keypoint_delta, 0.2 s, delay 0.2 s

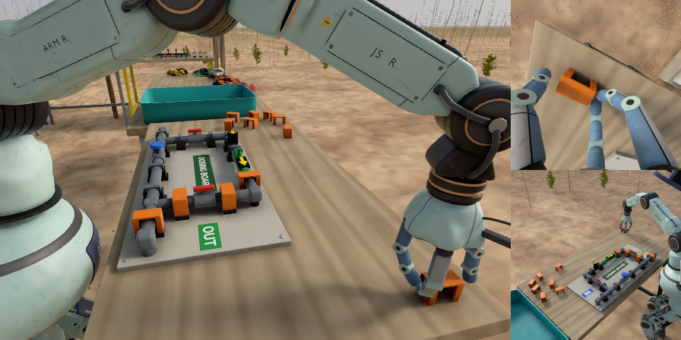R 245 340 325, -1 100 0, -99 -1 -17, 50, tips 0 -79 147, 8 5 147, -8 5 147. Base. Camera 1197, 0 43 90, 100 1 0

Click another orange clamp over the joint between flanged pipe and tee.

R501504500505500501496500499t500500500i500500500m500501500
